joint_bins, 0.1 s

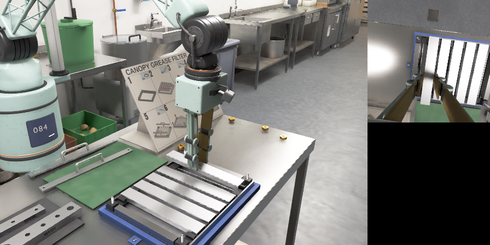R joints -2 48 86 1 49 1, 895 27 952, -5 1 -100, 0 -100 -1, 33. Torso joints 153. Base. Camera 1357 -640 1422, -56 73 -41, 79 61 0

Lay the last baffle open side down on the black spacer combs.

128 128 128 128 128 128 34 128 128 128 128
